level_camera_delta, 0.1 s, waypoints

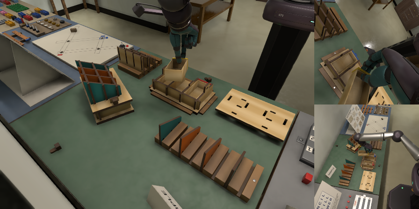R 66 342 576, 7 99 -12, 29 10 95, 4, tips 15 38 125, 23 57 125, 6 57 125, -10 43 56, -22 42 51. Base. Camera 1277, -2 69 72, 100 2 0

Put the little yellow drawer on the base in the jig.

R527529524489537499496t501514495i499493497m499495498r500500500l501499501 B499501500
